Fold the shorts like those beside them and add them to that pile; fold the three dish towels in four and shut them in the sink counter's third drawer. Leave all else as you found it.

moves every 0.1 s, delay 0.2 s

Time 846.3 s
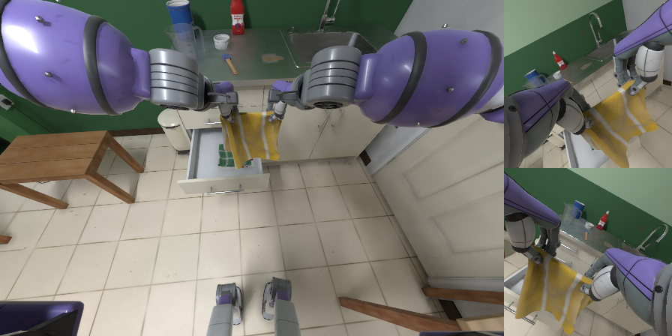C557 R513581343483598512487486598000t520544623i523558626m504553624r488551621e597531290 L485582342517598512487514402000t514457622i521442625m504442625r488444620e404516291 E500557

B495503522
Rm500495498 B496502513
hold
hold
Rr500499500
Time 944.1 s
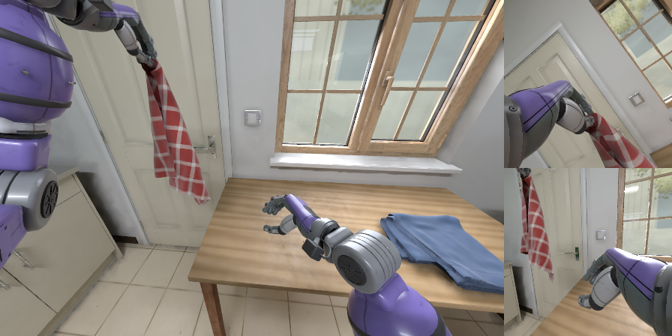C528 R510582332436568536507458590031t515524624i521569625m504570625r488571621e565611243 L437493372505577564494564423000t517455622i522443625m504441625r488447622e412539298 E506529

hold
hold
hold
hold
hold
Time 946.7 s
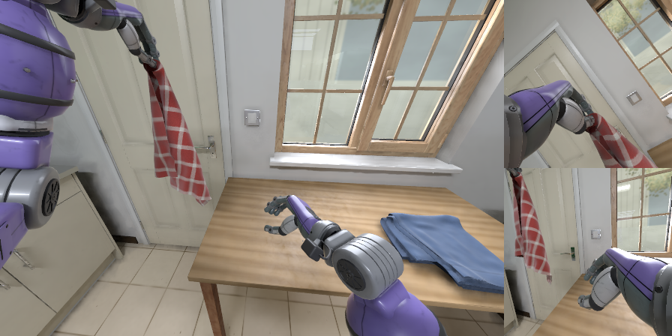C528 R511582331435565540519462591033t515523624i521570625m504571625r488571621e562613241 L440495370504579561491561421000t517455622i522443625m504441625r488447622e413539299 E506529

R504505498497510506500t500499500i500501500m500501500r500501500e502502492 L510507497496501502500
R505504498497510506500e496503492 L510507497496501502500
R505503498496509506500t500499500i500501500e495503493 L509506496496502502500
R504504498496509506500e498501495 L510506496497502502500
R504504498497509506500m500501500e501500496 L509506497497501502500
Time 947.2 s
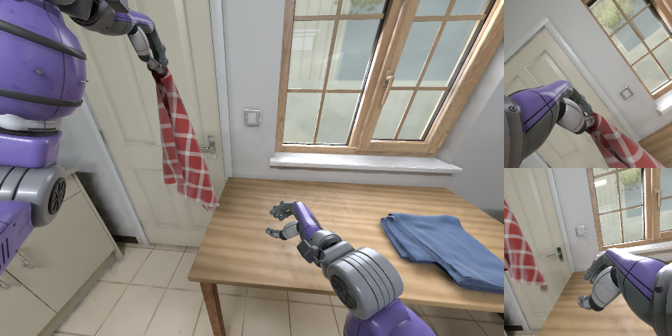C528 R513584330436561547537471588035t515522624i521571625m504572625r488572621e562614237 L445498369503583556488555418000t517455622i522443625m504441625r488447622e414538300 E506529

R504504498496510506500e502501497 L510508497496501502500
R504503498496509506500t500499500i500501500r500501500e500500498 L510507496496501501500
R504503498497509506500e495502497 L510506496496501501500
R504504498496510506500t500499500m500501500e495502497 L510507497496501502500
R504504498496509505500e499500499 L509506497497501502500
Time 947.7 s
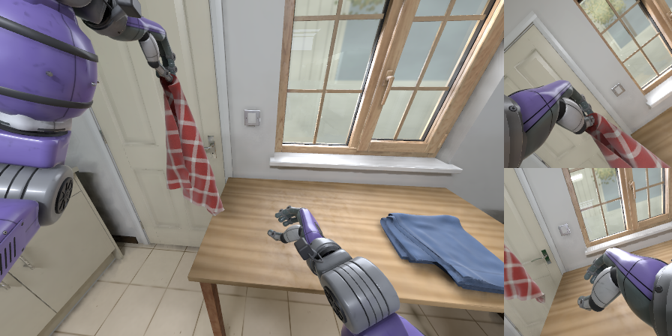C528 R516586330438557554554481582036t515521624i521573625m504573625r488573621e562614235 L450502367501587550485550415000t517455622i522443625m503441625r488447622e417538301 E506528

R504504498496509505500t500499500i500501500r500501500e502499501 L509506497497501502500
R504505498496510506500e503500502 L510508497496501502500
R503503498497510506500t500499500m500501500e501500503 L510506496496501501500
R504503498497509506500 L510505496496502501500
R504504498497508506500e496501500 L510507496496502502500
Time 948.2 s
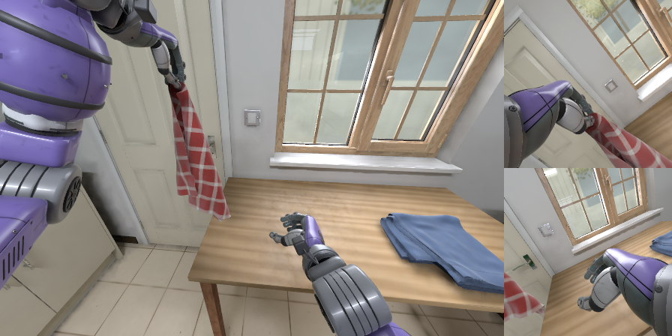C528 R518588329442554561569493572038t514520624i521574625m504574625r488574621e562614235 L455506365499590544482544412000t517455622i522442625m503441625r488447622e419538302 E506529

R504505498499505505500e503500495 L512509495496501503500
R504505499502501504500 L516511494495502504500
R505506499504498504500 L518511493495502504500e505497502
R505506498504498503500 L518512493494502504500e500494500
R504506498504498503500 L517512493494502503500e498492499
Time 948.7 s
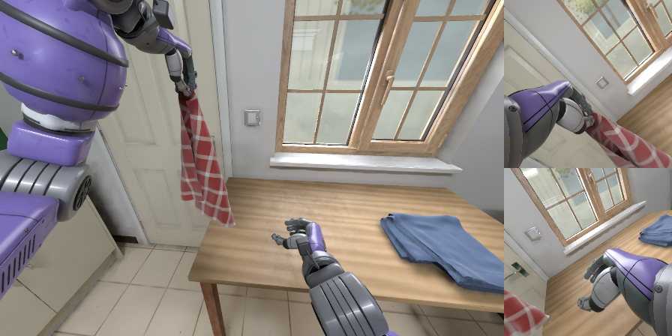C528 R520590328441549565574500567039t514520624i521574625m504574625r488574621e564615231 L462511362495593537476535409000t517455622i522442625m503441625r488447622e422537303 E506528

R504505498504498504500 L516512493495502503500e499492499
R505506499504498504500 L517513493495502504500e500492499
R505506499504498504500 L518512493494502504500e502490500
R504506498504498504500 L518512494494502504500e502490500
R504506498504498504500 L517513494494502503500i498517493e502491500
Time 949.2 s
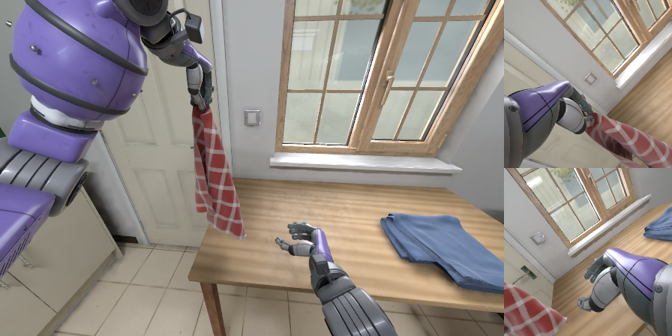C528 R522593327436540566572499570039t514520624i521574625m504574625r488574621e569614223 L471518357490595528471524407000t517455622i522442625m503441625r488447622e422533303 E506528

R504505499504498504500 L517511493495502503500e503490500
R504505499504498503500 L516511493495502503500e504490500
R503504499503499502500 L511507496497502502500e502495500
Le501497500
L500501500
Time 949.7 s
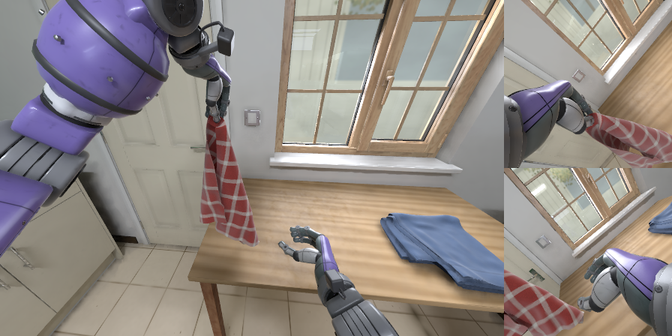C528 R524596327432531566569499572039t514520624i521574625m504574625r488574621e572613217 L479524354485597520467514407000t517455622i521442625m503442625r488447622e423528303 E506528

L499499500500500500500
hold
hold
hold
hold
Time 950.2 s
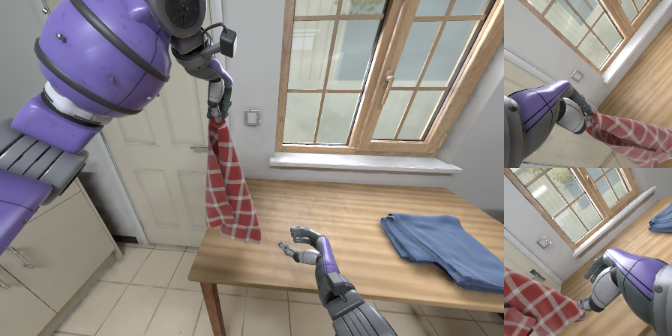C528 R524596327432531566569499572039t514520624i521574625m504574625r488574621e572613216 L479524354485597520467514407000t517455622i521442625m503442625r488447622e423528303 E506529

hold
hold
hold
hold
hold
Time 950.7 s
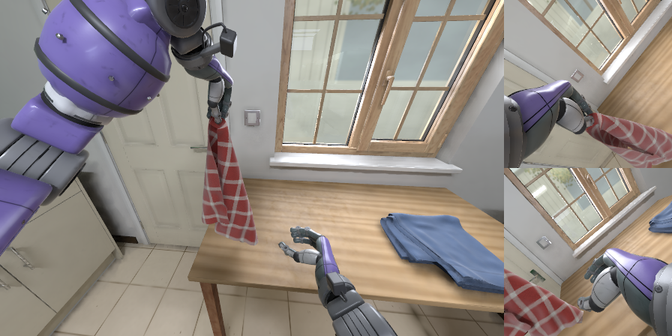C528 R524596327432531566569499572039t514520624i521574625m504574625r488574621e572613216 L479524354485597520467514407000t517455622i521442625m503442625r488447622e423528303 E506529

hold
hold
hold
hold
hold
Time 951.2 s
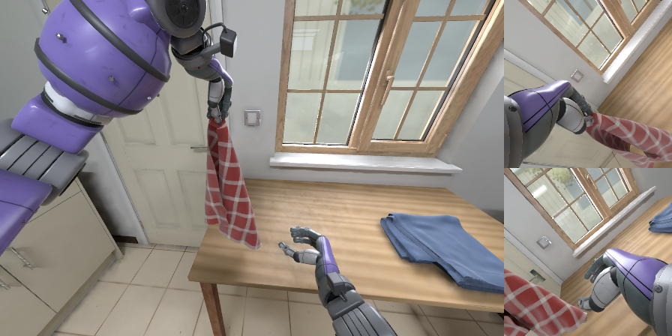C528 R524595327432531566569499572039t514520624i521574625m504574625r488574621e572613216 L479524354485597520467514407000t517455622i521442625m503442625r488447622e423528303 E506529

hold
hold
hold
hold
hold
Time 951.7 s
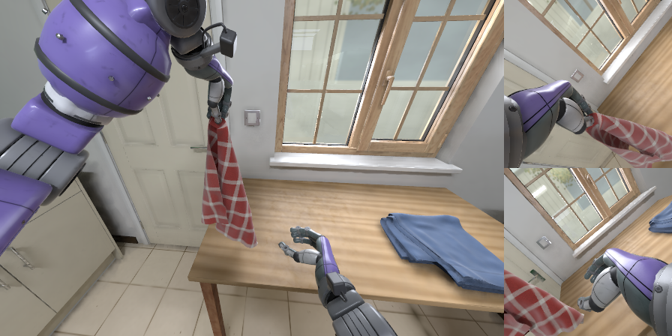C528 R524596327432531566569499572039t514520624i521574625m504574625r488574621e572613216 L479524354485597520467514407000t517455622i521442625m503442625r488447622e423528303 E506529

hold
hold
hold
hold
hold
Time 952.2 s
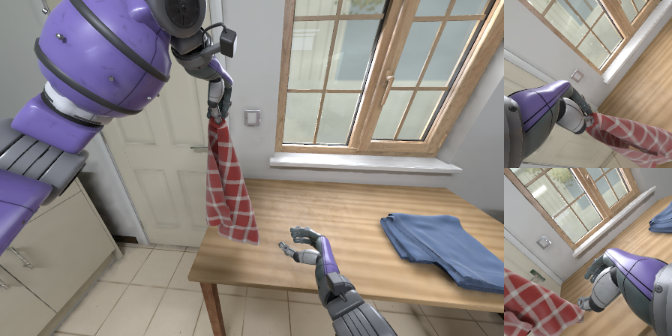C528 R524596327432531566569499572039t514520624i521574625m504574625r488574621e572613216 L479524354485597520467514407000t517455622i521442625m503442625r488447622e423528303 E506529

hold
hold
hold
hold
hold
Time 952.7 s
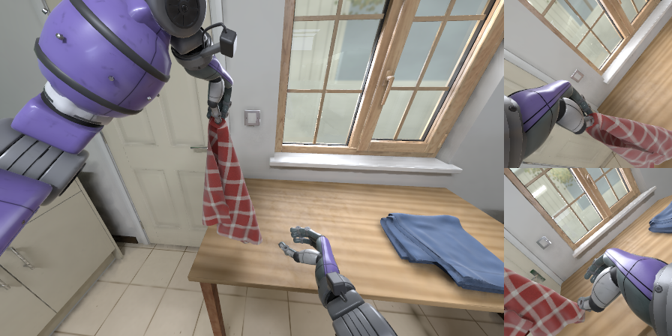C528 R524596327432531566569499572039t514520624i521574625m504574625r488574621e572613216 L479524354485597520467514407000t517455622i521442625m503442625r488447622e423528303 E506529

hold
hold
hold
hold
hold
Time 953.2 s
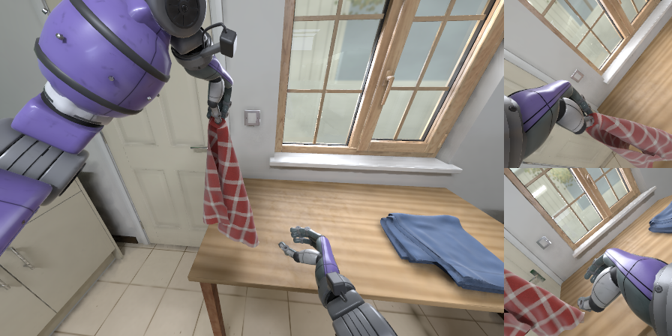C528 R524596327432531566569499572039t514520624i521574625m504574625r488574621e572613216 L479524354485597520467514407000t517455622i521442625m503442625r488447622e423528303 E506529

hold
hold
hold
hold
hold
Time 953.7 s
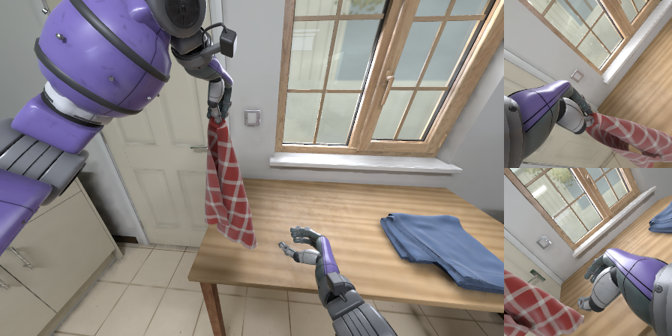C528 R524596327432531566569499572039t514520624i521574625m504574625r488574621e572613216 L479524354485597520467514407000t517455622i521442625m503442625r488447622e423528303 E506529

hold
hold
hold
hold
hold
